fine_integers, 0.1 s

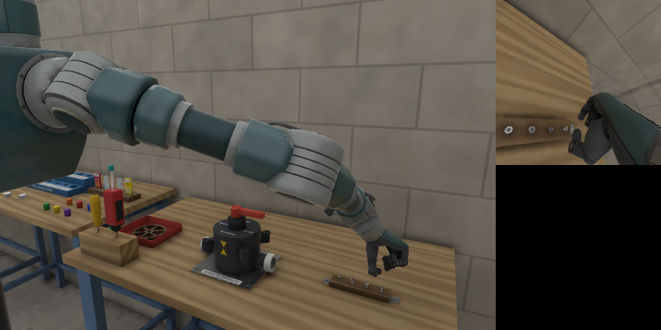R 550 -549 63, -8 -13 -99, 87 -49 -1, 9, tips 17 29 105, 18 62 107, 6 43 73, -10 40 65, -21 39 59. Base. Camera -272 -641 538, 84 49 -24, 50 -86 -1
55015,-54943,6340,26478,15442,-2099,854,1697,2929,10543,1793,6219,10696,610,4347,7332,-995,4012,6538,-2141,3918,5892,0,0,0

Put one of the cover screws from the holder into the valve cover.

55123,-55203,4882,26505,15279,-2174,998,1757,2930,10649,1799,6505,10794,559,4370,7410,-1003,4050,6533,-2103,3845,5944,5,-10,2
